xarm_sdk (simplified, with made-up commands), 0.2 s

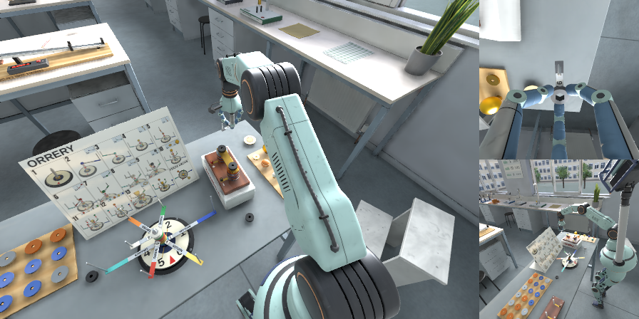R 628 -180 941, 0 -1 -100, 90 -44 1, 23, tips 0 -18 146, 17 10 146, -18 11 146. Base. Camera 35 168 1541, 52 -34 -78, -55 -84 0
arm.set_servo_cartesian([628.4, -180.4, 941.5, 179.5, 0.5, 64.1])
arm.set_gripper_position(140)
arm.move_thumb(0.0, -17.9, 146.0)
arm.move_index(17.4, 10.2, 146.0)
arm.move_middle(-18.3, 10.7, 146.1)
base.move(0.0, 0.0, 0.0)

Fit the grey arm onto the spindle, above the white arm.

arm.set_servo_cartesian([615.9, -131.1, 968.9, 180.0, 0.4, 73.9])
arm.set_gripper_position(51)
arm.move_thumb(0.0, -0.1, 136.8)
arm.move_index(-6.4, -1.2, 132.0)
arm.move_middle(5.2, -3.0, 131.8)
base.move(-0.1, 0.1, 0.0)
